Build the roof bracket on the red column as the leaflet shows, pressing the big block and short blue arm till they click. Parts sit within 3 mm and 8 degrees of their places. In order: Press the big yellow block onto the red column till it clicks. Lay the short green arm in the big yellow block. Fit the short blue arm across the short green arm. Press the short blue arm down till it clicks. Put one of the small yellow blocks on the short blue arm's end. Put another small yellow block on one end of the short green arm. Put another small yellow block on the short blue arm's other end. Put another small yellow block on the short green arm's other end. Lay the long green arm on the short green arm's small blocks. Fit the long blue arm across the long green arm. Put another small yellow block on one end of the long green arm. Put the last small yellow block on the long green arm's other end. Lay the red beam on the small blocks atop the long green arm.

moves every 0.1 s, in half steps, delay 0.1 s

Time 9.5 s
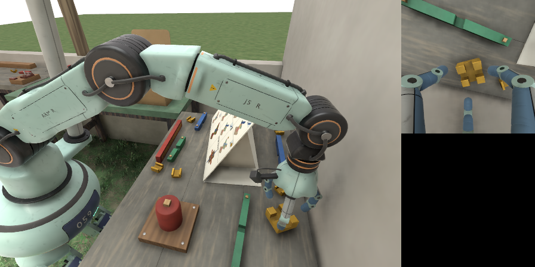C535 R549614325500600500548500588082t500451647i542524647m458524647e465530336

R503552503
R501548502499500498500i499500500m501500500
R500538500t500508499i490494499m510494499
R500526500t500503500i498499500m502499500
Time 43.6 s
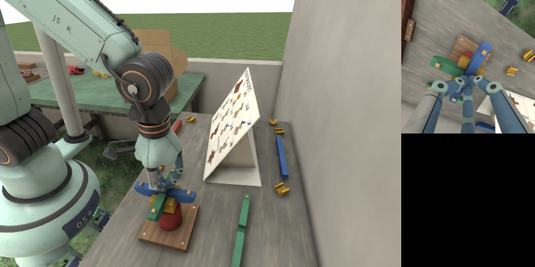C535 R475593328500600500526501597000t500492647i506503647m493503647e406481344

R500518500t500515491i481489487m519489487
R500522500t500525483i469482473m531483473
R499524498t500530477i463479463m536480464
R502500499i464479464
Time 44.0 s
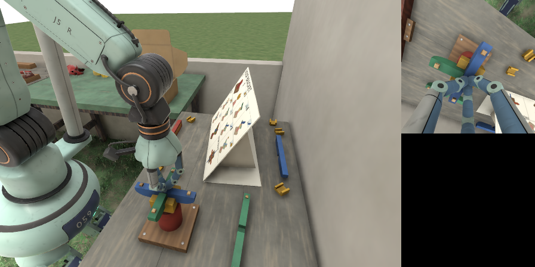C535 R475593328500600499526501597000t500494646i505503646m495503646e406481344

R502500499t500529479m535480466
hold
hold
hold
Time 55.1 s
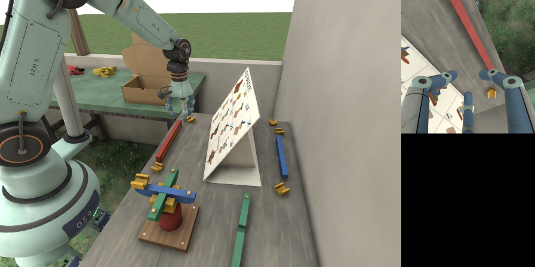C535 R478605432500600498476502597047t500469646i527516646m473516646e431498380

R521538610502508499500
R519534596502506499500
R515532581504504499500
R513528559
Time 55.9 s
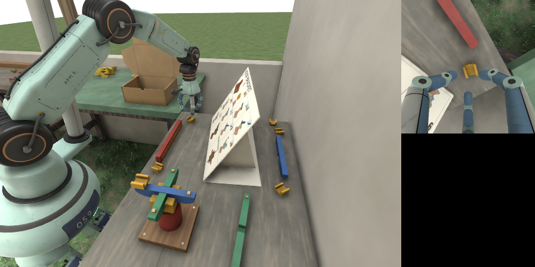C535 R484616463500600499482501598047t500469646i527516646m473516646e438515400

hold
R498520499
R496540499
R496550499502500501500
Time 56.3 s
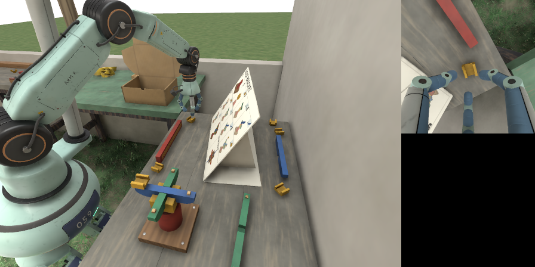C535 R483619463500600500482500598047t500469646i527516646m473516646e439517401

R498548499
R499538498
R500524500
R500512500
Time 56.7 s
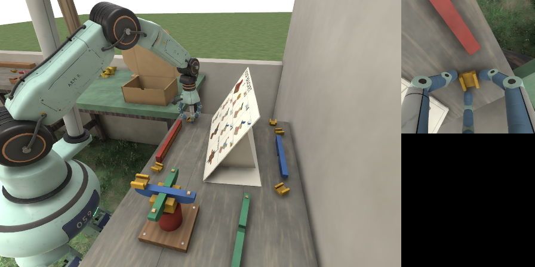C535 R483628462500600501482499598047t500469646i527516646m473516646e441520402

hold
hold
Rt500505500i495497500m505497500
Rt500511500i490494500m510494500
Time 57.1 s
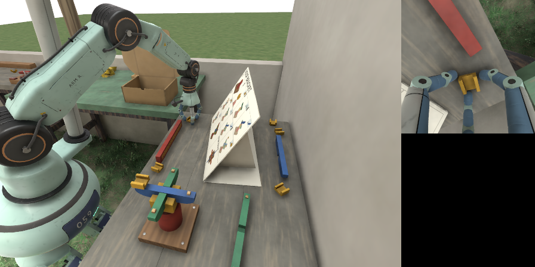C535 R483629462500600501482499598045t500470646i527515646m473516646e441520402

Rt500511500m510494500
Rt500501500i498499500m502499500
Rt500502498i495497497m505497497
Rt500506496i491495494m509494494
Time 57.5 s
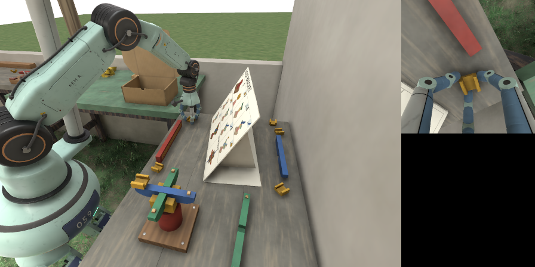C535 R483629462500600501482499598036t500474647i522513647m478513647e441520402

R500498500t500508496i490494495m510494495
R500480500i491495496m509495496
R500462500
R500458500
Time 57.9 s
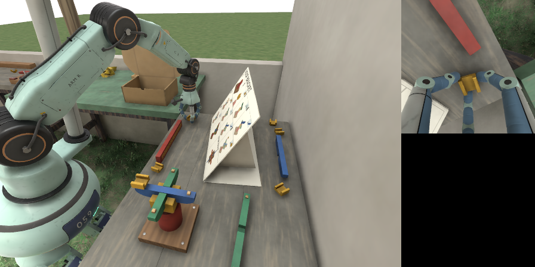C535 R483625462500600501482499598034t500475646i522512646m479513646e440518401

R500464500
R500478500
hold
hold
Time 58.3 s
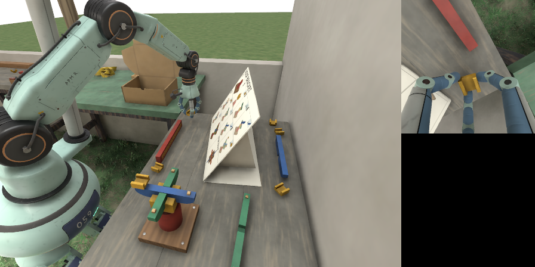C535 R483620462500600501482499598034t500475646i522512646m479513646e439516400

hold
R499480488
R497460468
R495456433500498500500
R493462400498496501500
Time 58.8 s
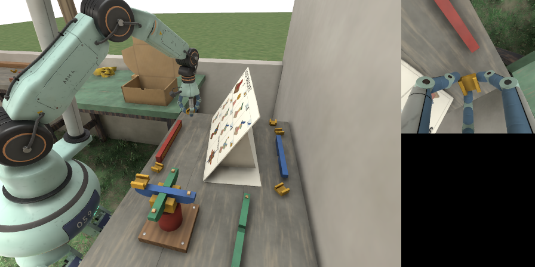C535 R483615458500600501482499598034t500475646i521512646m479513646e437509394

R490466384498494501500
R488468379498492501500i492495497m508494497
R490468376498492501500
R490468376498492501500
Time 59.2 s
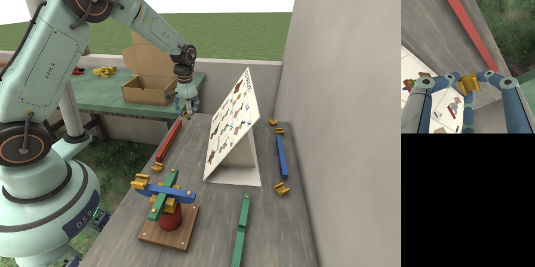C535 R481607433500600501477499597034t500475646i522512646m478513646e431496376

R490468376498492501500
R490470376498492501500
R490470376498492501500
R490468378498492501500
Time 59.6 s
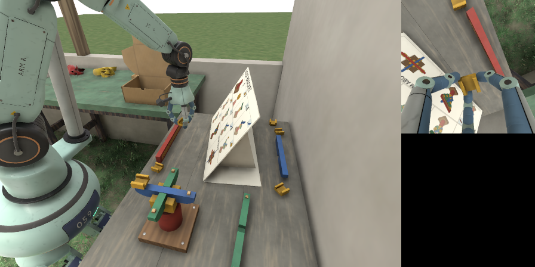C535 R478601406501600501472499596034t500475646i522512646m478512646e421487360

R490468378498492501500
R492468376498492501500
R492468376498492501500
R490470376498492499500
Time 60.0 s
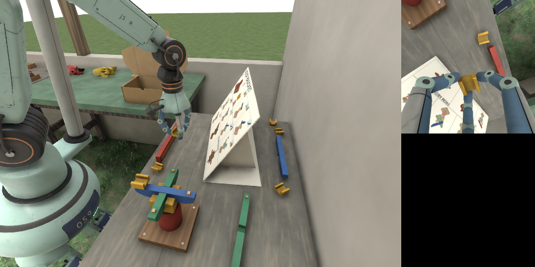C535 R476594380501600501466499594034t500475646i522512646m478512646e409482349

R490470376498494499500
R490468376496494501500
R491468374496492501500
R492468376498492501500
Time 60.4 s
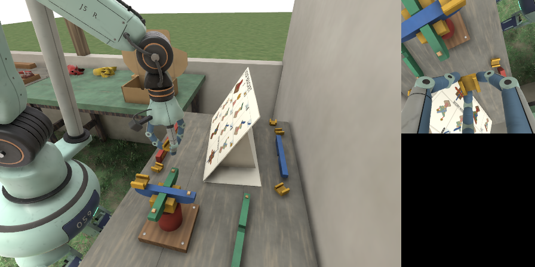C535 R474588353501600501461500592034t500475646i522512646m478512646e399479345

R492468377498492501500
R492470376496492501500
R491476380496494501500
R492486392498496501500i493494497m508493496
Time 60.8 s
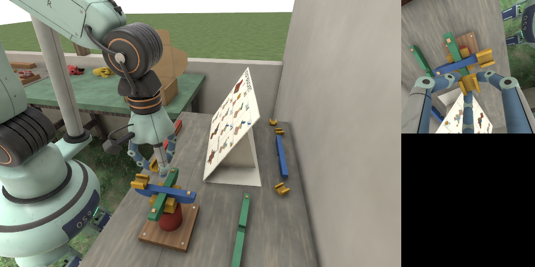C535 R472581327502600500456500590034t500475646i522512646m478512646e397479346

R495514423498496501500
R498542455
R500548479
R502538493
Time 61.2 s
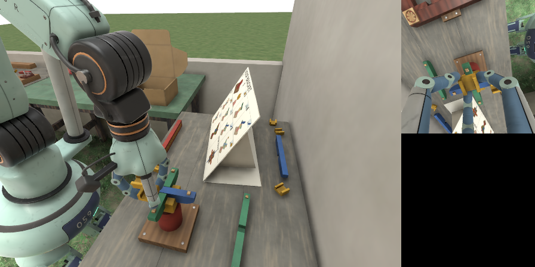C535 R471586312502600500454501589034t500475646i522512646m478512646e402480344

R502520499
hold
hold
hold
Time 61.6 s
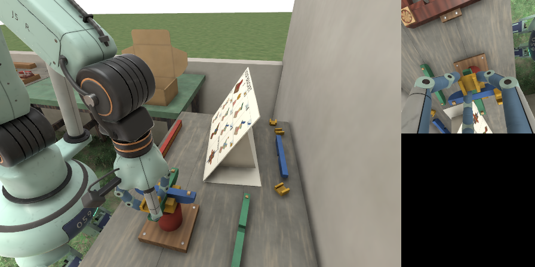C535 R471590312502600500454501589034t500475646i522512646m478512646e404481343

R500502500500498500500
R504504499
R504506501502498499500
R502508501
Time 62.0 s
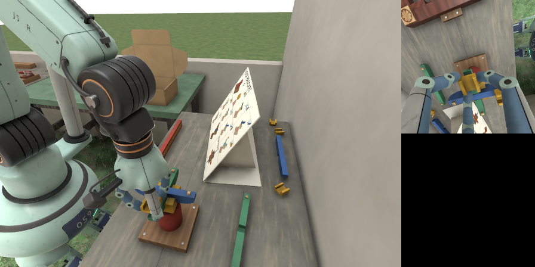C535 R472590312502600500453501588034t500475646i522512646m478512646e405481343

R500510500
R500510500
R500508500
R500506500
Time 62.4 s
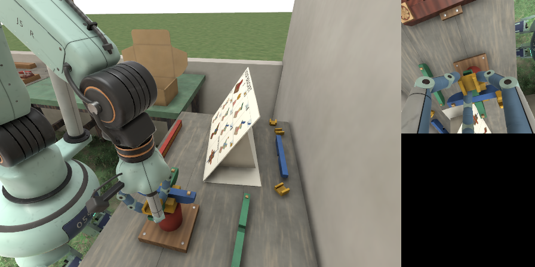C535 R472592312502600500453501588034t500475646i522512646m478512646e406481342

R500504500
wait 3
Rt500504499i496497499m504497499
Rt500499500i499500500m501500500
Rt500498500i502501500m498501500
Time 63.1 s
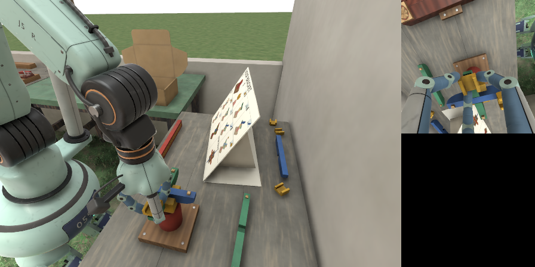C535 R472593312502600500453501588035t500474646i522512646m478512646e406481342

Rt500496500i503502500m497502500
hold
Ri502501500m497501500
Rt500499500i502502500m498501500
Rt500499500m498501500
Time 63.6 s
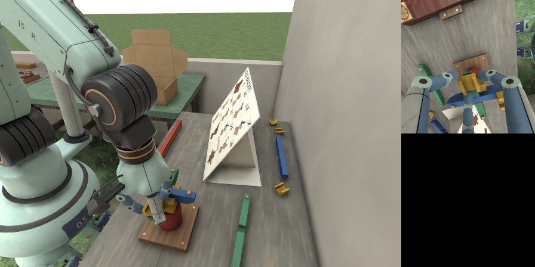C535 R472593312502600500453501588043t500470646i525514646m474514646e406481342

R500488500i502502500
R500464500m499501500
R499438504
R496414514498502501500
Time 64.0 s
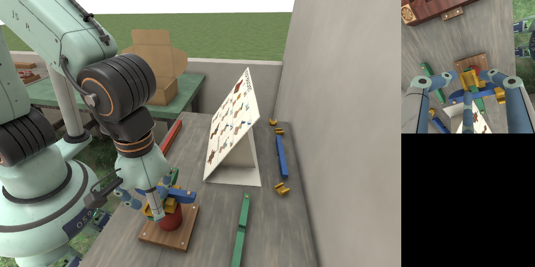C535 R472585313502600500453501588046t500469646i527516646m473515646e402480344

R491424540498504501500
R483462580501506502500
R478502604501506502500t500499500
R477528608500506500500
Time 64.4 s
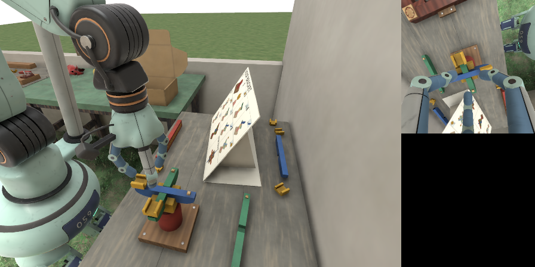C535 R468576327501600499456501590047t500469646i527516646m473515646e391478347

R476544607502508499500
R476548607502508501500
R478548606502508501500
R477550608502508501500
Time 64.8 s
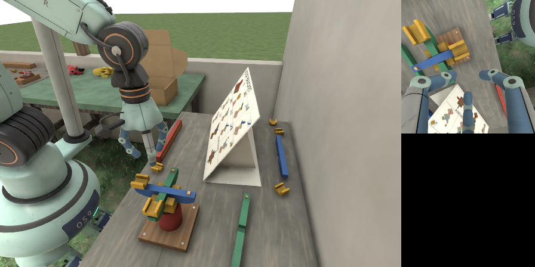C535 R463586350501600499461502592047t500468646i527516646m473515646e389478345

R477554608502508499500
R478558604502506499500
R480566591502506501500
R482574576502506501500
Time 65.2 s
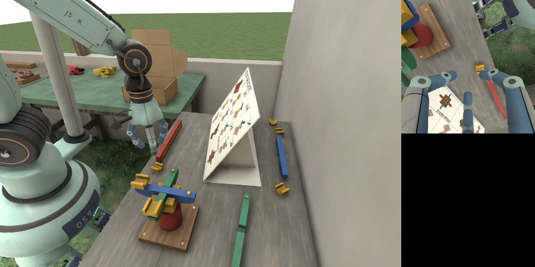C535 R458598371500600498466502594047t500468646i527516646m473515646e398479345

R486576554502506501500
R492570529
R498558513504502499500
R499544504
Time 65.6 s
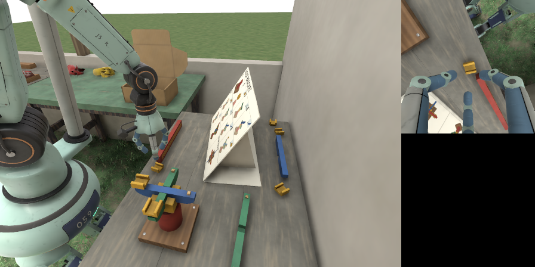C535 R456612379500600499469501595047t500468646i527516646m473515646e410482351

R498528501
R500512500500500500500
hold
hold
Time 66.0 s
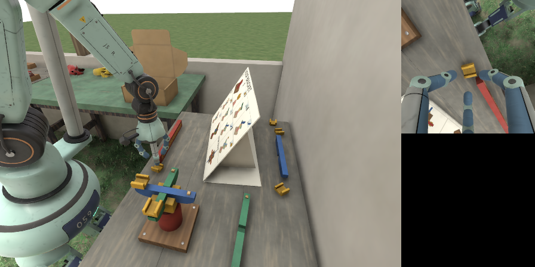C535 R456616379500600500469500595047t500468646i527516646m473515646e413483352

R498520499
R497540497500502500500
R499550498
R499548498
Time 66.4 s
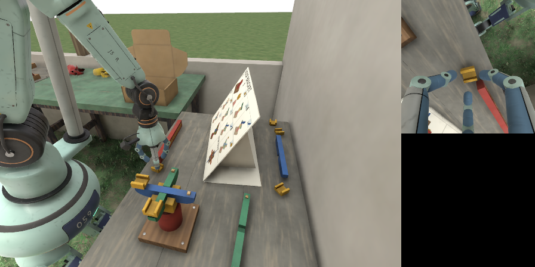C535 R456623379500600499470500595047t500468646i527516646m473515646e419486355

R500538500502500499500
R500526500
R500512500
hold
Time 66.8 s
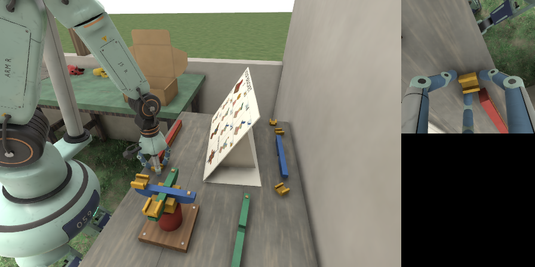C535 R456629379500600500470500595047t500468646i527516646m473515646e425488357

hold
Rt500505500i496498500m505498500
Rt500511500i491495500m510495500
Rt500511500i491495500m510494500
Rt500505500i496498500m503498500
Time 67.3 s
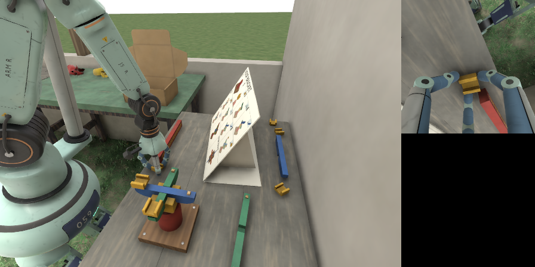C535 R456629379500600500470500595035t500475647i523513647m478513647e425488357

Rt500501499i497498498m503498498
Rt500504497i493495496m508495495
R500498500t500507496i490494495m510494494
R500482500i491495496m509495496
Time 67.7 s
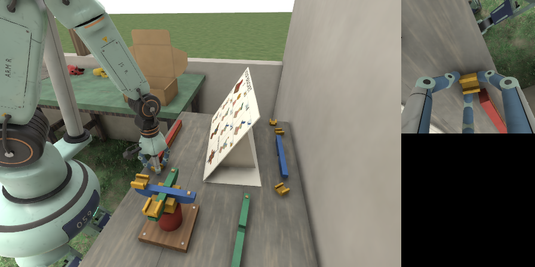C535 R456629379500600500470500595034t500474646i522512646m479512646e425488357

R500464500
R500458500
R500464500
R500478500
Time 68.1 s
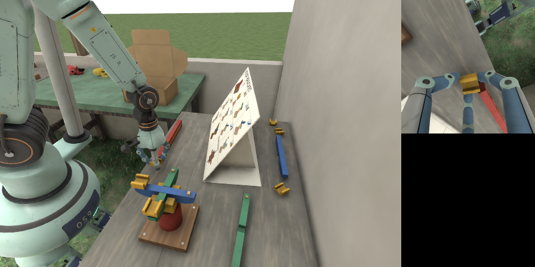C535 R456621379500600500470500595034t500475646i522513646m479512646e417485354

hold
hold
hold
R503478495
R505454488498498501500
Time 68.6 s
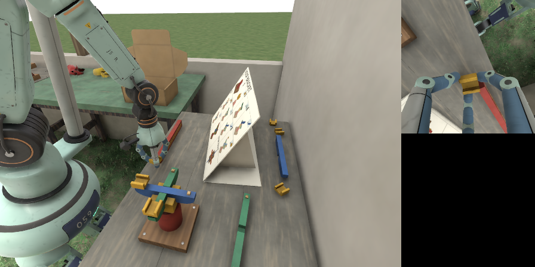C535 R456619379500600500470500595034t500475646i522513646m479512646e415484352

R512434470498494501500i492494497m508495497
R519424451500492500500
R525420435500490500500
R529420425498490501500
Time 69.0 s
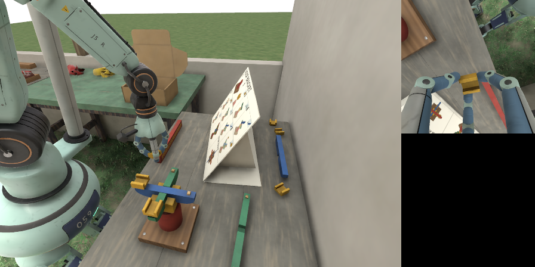C535 R459605371500600500466500594034t500475646i522513646m479512646e402480346

R537424419496490501500
R543434417496488501500
R550446413498488501500
R557454409498488501500
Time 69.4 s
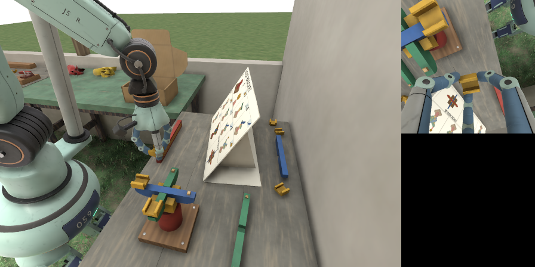C535 R467589354500600500458500591034t500475646i522513646m479512646e396479345

R564466409496488501500
R568478410496490501500
R566490417498490501500
R560500425498492501500
